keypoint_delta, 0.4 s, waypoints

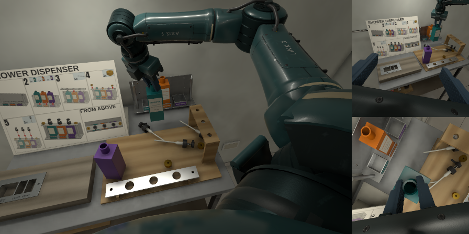R -75 310 474, 22 93 29, 80 0 -60, 23. L -402 130 -117, 15 32 93, 96 18 -22, 110. Base. Head -40 44. Camera 536, 0 69 72, 100 0 0

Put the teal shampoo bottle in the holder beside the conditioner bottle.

R453526613516500488480500516 L500500500 B500500500
